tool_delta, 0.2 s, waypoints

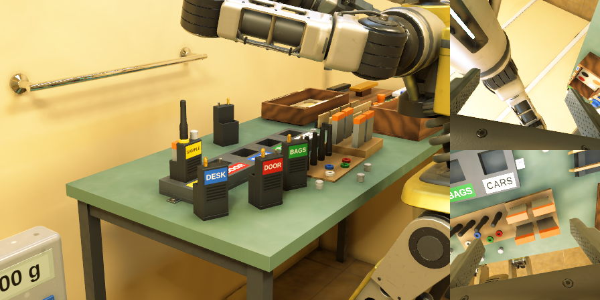R 303 239 1503, 0 100 0, 62 0 79, 110. L 305 129 1296, 89 43 14, -38 55 75, 110. Base. Camera 1276, 0 31 95, 100 0 0

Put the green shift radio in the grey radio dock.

R500500500 L535516489494528545500 B500500500
